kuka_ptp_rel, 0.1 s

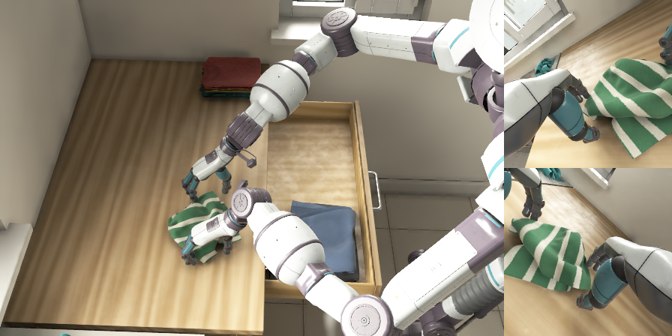R joints 85 45 -88 92 42 -47 51, 793 -177 152, 0 0 -100, 97 22 0, 76, tips 21 10 153, 30 106 155, 5 106 155. L joints 71 27 -69 91 20 -78 74, 785 45 146, 1 -1 -100, -97 -22 0, 78, tips 21 -9 153, 30 -107 154, 6 -107 155. Torso joints 495. Base. Camera 682 1061 1618, -1 -67 -74, -100 1 1

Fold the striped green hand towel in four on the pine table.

R: PTP_REL {A1 -0.23, A2 -0.16, A3 -0.18, A4 -0.49, A5 0.08, A6 0.70, A7 -0.62}
R: GRIP(76.4)
L: PTP_REL {A1 0.13, A2 0.28, A3 -0.53, A4 -0.10, A5 0.15, A6 0.88, A7 0.15}
L: GRIP(78.2)
